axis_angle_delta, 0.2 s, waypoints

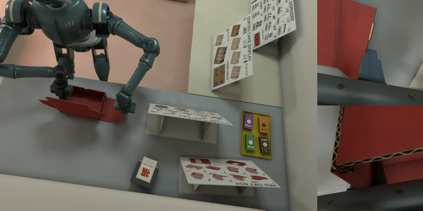R 431 -23 20, 49 -10 -87, 20 98 0, 9. L 495 346 45, 0 1 -100, 21 98 1, 0. Base. Camera 927 427 1313, -35 8 -93, 2 100 8

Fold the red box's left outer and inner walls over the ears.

right position: 0.1 -0.1 -0.7; rotation: -0.19 -0.97 -0.14 1.5; gripper: 0.9
left position: -1.0 -3.0 3.0; rotation: -0.50 -0.22 -0.84 0.9
base: 0.0 0.0 0.0
